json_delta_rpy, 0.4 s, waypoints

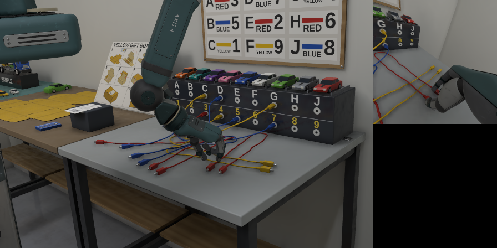R 427 -70 36, 30 30 -91, 71 -71 0, 11, tips 15 29 124, 15 65 126, 6 43 74. Base. Camera -28 -909 407, 41 87 -28, 89 -44 -7

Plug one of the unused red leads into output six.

{"arm": {"position": {"x": 0.6, "y": 3.3, "z": -24.5}, "rotation": {"roll": 0.1, "pitch": -0.2, "yaw": 0.1}, "thumb": {"thumb_x": -0.3, "thumb_y": -0.8, "thumb_z": 0.0}, "index": {"index_x": -0.1, "index_y": 0.5, "index_z": 0.0}, "middle": {"middle_x": -0.1, "middle_y": 0.1, "middle_z": 0.2}}, "base": {"forward": 0.1, "left": 0.0, "turn_left": 0.0}}
